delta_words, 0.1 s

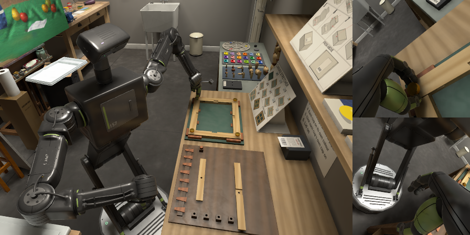R -159 789 513, 1 100 1, -35 0 94, 67, tips 15 6 124, 24 86 126, 6 89 125, -10 41 66, -21 39 60. L 128 872 1361, -1 100 -1, -16 -1 -99, 25, tips 15 -26 124, 24 -66 125, 6 -67 125, -10 -43 56, -22 -41 51. Base. Camera 926, -2 61 79, 100 3 0

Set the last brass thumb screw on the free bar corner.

R left 7 down 9 near 10 ccw 18 close 22t500513500i500489500m500488500r500500500l500500500 L up 5 open 12t500506500i500493500m500494500r500501504l501502505 B500500500
